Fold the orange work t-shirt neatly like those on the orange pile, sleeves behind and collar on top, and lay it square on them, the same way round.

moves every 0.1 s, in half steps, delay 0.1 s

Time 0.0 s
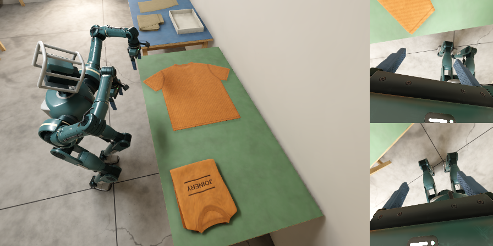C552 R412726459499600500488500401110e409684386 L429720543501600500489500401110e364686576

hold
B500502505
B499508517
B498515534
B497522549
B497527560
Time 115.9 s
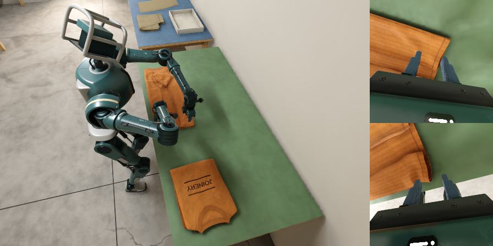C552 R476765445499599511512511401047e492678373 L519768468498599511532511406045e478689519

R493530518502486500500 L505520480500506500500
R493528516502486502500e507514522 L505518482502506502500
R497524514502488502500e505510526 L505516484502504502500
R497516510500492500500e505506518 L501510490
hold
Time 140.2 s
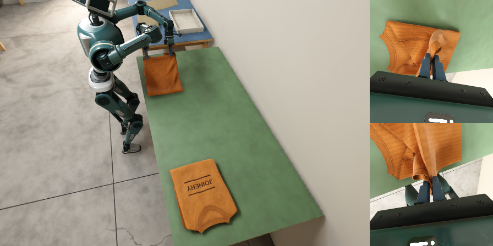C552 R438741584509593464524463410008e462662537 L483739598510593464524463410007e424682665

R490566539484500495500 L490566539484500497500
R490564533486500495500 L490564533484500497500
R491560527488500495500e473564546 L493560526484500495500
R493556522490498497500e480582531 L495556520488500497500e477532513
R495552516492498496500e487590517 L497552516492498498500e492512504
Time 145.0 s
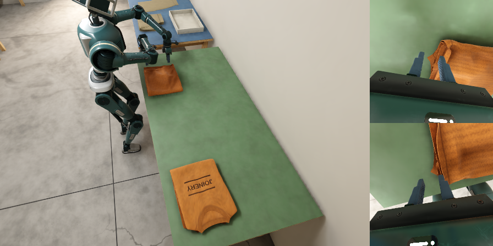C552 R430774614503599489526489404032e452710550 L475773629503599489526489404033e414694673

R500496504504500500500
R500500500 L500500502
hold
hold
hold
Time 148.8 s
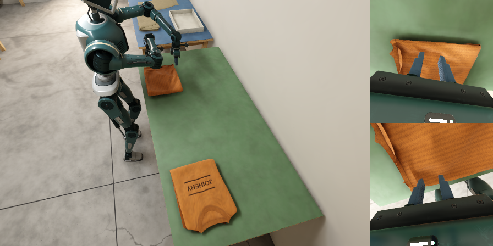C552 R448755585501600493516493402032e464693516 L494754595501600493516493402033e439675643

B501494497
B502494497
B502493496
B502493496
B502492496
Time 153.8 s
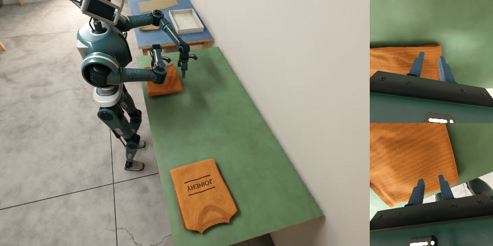C552 R462756553501600493506493400032e471693483 L509754558501600493507493400033e459675612

R491514480506494502500 L489514487506496502500
R491516478508494502504 L487516485508494502503
R488522473508492502500 L483522481508492502500
R486526467510490501503 L481526475510490501504
R486526465512490501500 L480526473512490501500
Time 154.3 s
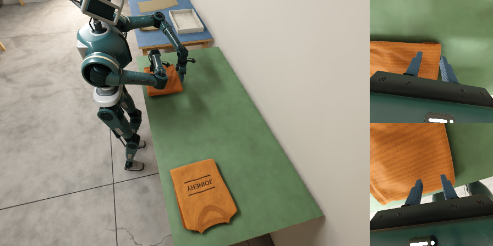C552 R459760547500600500513500401044e473696476 L505759554500600500513500401045e461676608

R486528463512490501504 L480526473512490503503
R484528463512490503500 L479526475512490503500
R486524467510490503500 L481526477510490501500
R488520471508492502500 L483522481510492501500
R489518475508492502504 L487518483508494502504
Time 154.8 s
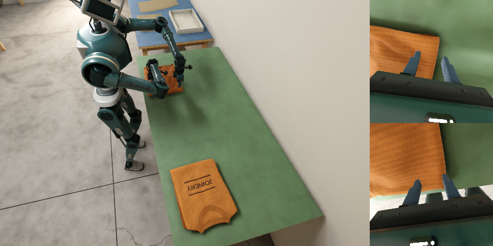C552 R455767537497599511522511403048e475700461 L500766547497599511522511403048e466680600

R491516480506494502500 L489514485506494502500
R495512484504496502500 L491512488504496500500
R498506492 L496506494502498500500
L498502498
R500500500500500500500
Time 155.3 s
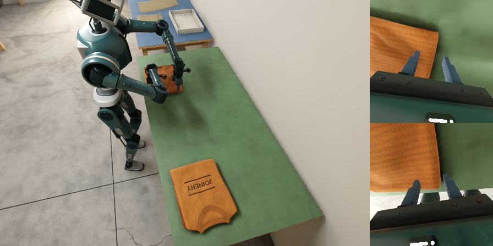C552 R453770533496599515526515405052e475702454 L498769544496599515526516405052e467682595

hold
R500500500
R500506500 L500506500
R500514500502500500497 L500514502502500500497
R500522498 L498522504e502508492
R502526498502500500500 L498526504e502508492
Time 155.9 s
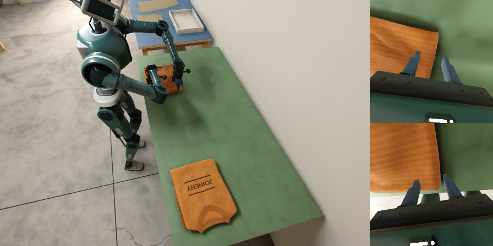C552 R453772533496599516526516405049e474703454 L498771545496599516526516405049e467683594

R502530498 L498530504502500502500
R502534498502500502496 L498534504502500502497
R500532498504500502500 L498532504502500500500
R500528498 L498528504502500500500
R502522498 L498522504
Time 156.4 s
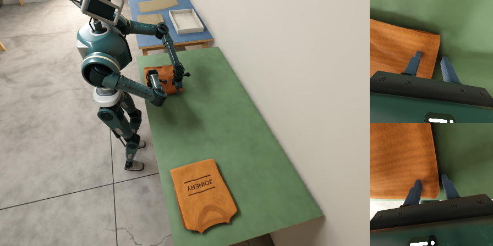C552 R453781532495598518526519405045e472706452 L497779546495598518526518405046e467687592

R500516500 L500516502502500500500
R500508500 L500508500
R500504500 L500504500
hold
hold
R500506500 L500504502
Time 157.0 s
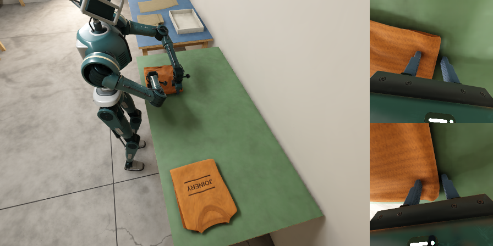C552 R454783532495598518526518405045e471708452 L497782546495598519525519405046e467689590

L500506502
R500508500
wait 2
R500508502502500500495 L500506504500500500494
R498508504502500500490 L498506506500500500489
R498506508
R498506506500500500493 L498504508500498502493
R498506508 L498504508
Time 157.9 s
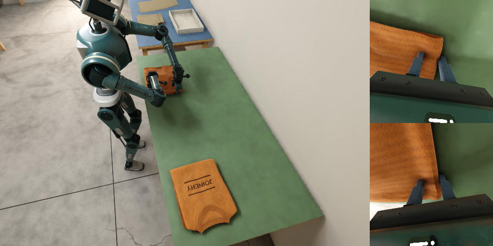C552 R453783532495598518526518405036e471708453 L497782547496598518525519405035e467689591

R498504504500500500495 L498504506500500500494
R498504506 L498504506
R498506504500500500494 L498506506500500500493
R498506504 L498506506
R498506504500500502490 L496506506498500500493
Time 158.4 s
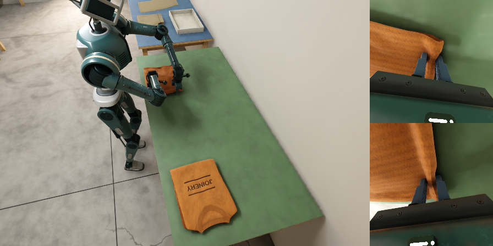C552 R453783534495598519526519405021e471708454 L497782548495598519526520405019e467689592

R498506506498500502490 L496506506
R498508504498500500493 L498506506500500502493
R498508500498500500493 L498506506500500502493
R498508498498500500495 L498506504500500500495
R498508500
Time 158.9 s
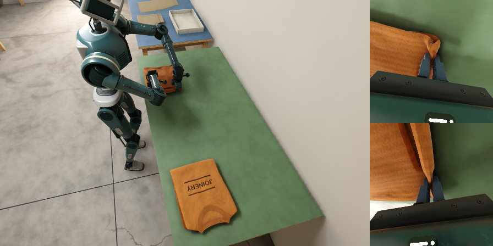C552 R453783535495598519526520405008e471708455 L496782549495598519526519405009e466689593

L500506504
hold
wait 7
R498496500 L500494504
R498484500500500502500 L500484506
R498476502 L502476506502500500500
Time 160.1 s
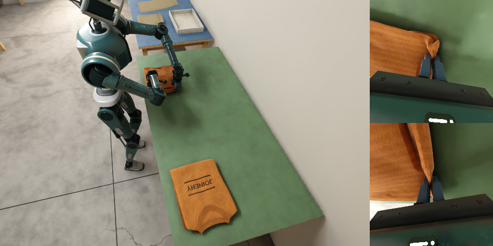C552 R453783536495598519526519405008e471708455 L496781549495598519526519405007e466689593

R498472502502500500500 L502470502e506476502
R500468500502500500500 L502466500502500502500
R502466500 L502464500
R502462500502500502500 L502462502502500500500
R500458502e507490490 L502458502504500500500
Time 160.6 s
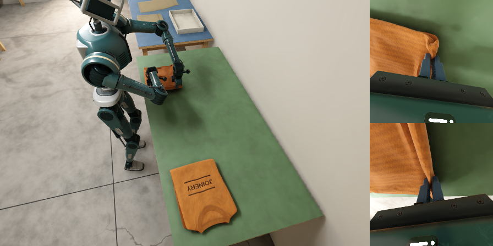C552 R453775536495598520526521406007e473705454 L496773550494598520526521406006e467683595

R500452500502500502500 L504454502
R500448500 L504450502504500502500
R502446500502500500500 L504444502
R504442500502500500500 L504440500
R504438498 L504438500e500458508
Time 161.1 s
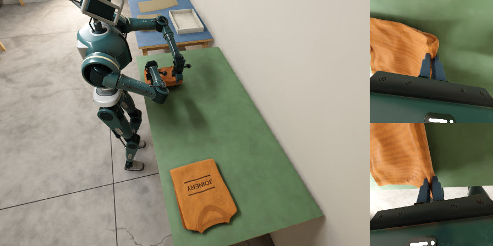C552 R453761536494597522526523406007e476700452 L497760550494597522526523406006e467676597

R504432494 L506432496e500458506
R503430490498500500500 L508430492500500500500e500462504
R505428488496500500500 L507428488498500498500
R507426486496500500500 L509426485
R509426483496500500500 L511426485498500500500
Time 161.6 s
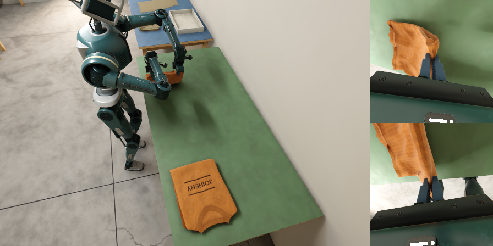C552 R455743534494597522526522406007e480690451 L498741548494598521526522406006e467666599

R509428479496500498500 L511428481496502500500
R509430477494500498500 L511428479494500498500
R511430475492500498500 L513430475494500498500
R511432473492500498500 L513432473492500498500e501466488
R510436469492500498500 L512436471492500496500e501466486
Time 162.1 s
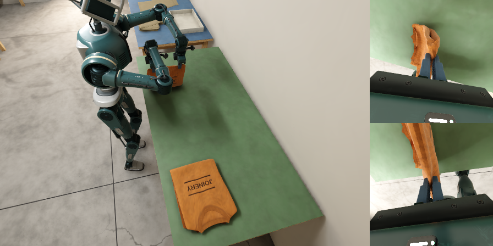C552 R458722529496598517526517405007e482678449 L501721543495598517526518405006e467658598

R512438469492500498500 L514438469494500496500e503470482
R512444469492500498500 L512444469494500498500
R510448471492500498500 L512448469494500498500
R510454471492500498500 L512452471494500498500
R511456473492500498500 L511456473494500498500
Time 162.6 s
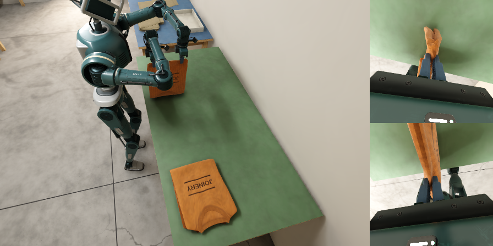C552 R461706521498599510526510404007e483667445 L504705534497599510526510404006e468650593

R509462473494500498500e497464482 L511462475494500498500
R509464473494500498500e495454476 L511466475494500498500
R509470475494500498500e493456480 L509470475494500498500
R507474478494500500500e491456482 L507472478496500498500
R507474480494500500500e491460482 L507474482496500498500
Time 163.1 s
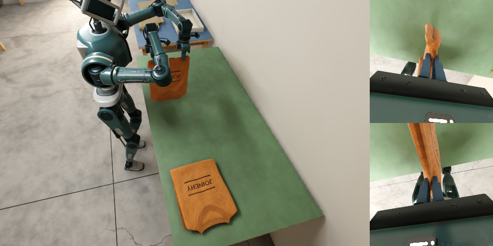C552 R464696513499600504526504404007e482657441 L507694527498600504526504404006e469647588

R507476480496500498500e491468484 L509476479496500498500
R505480482496500498500 L507480482496500498500
R505482484 L505482484496500498500
R503488490498500500500 L503490490
hold
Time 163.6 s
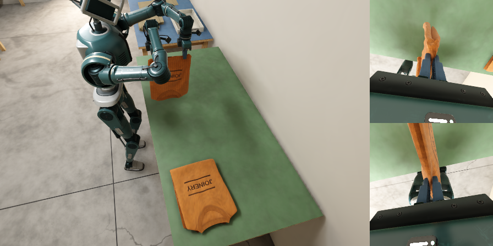C552 R465689508500600501527501404007e480649436 L509688522499600500526500403006e469644584

hold
hold
hold
hold
hold
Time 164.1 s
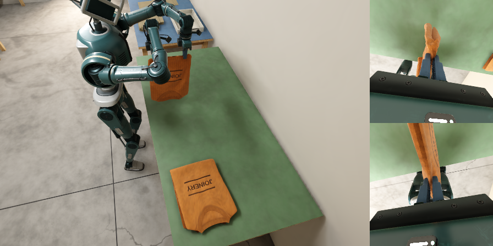C552 R465689508500600500526500404007e480649436 L509688522500600500526500403006e469644584

hold
hold
hold
hold
hold
